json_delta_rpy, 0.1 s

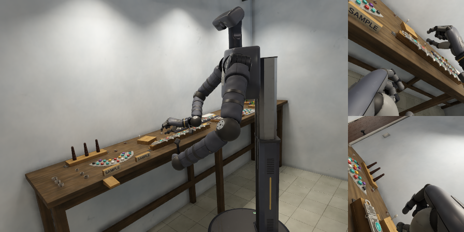R 511 -88 102, 75 -21 -63, 66 26 70, 8, tips 15 30 125, 15 63 126, 6 44 74, -10 40 65, -22 40 59. L 356 121 12, -53 -81 -24, -85 49 22, 28, tips 16 -17 107, 17 -77 108, 6 -44 74, -10 -40 66, -21 -39 60. Base. Camera 228 1330 521, 14 -97 -22, -99 -13 -9

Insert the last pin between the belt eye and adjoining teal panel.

{"right": {"position": {"x": 14.5, "y": -7.0, "z": 0.4}, "rotation": {"roll": 4.9, "pitch": 2.9, "yaw": -2.2}, "grip": 0.10}, "left": {"grip": 0.29}}
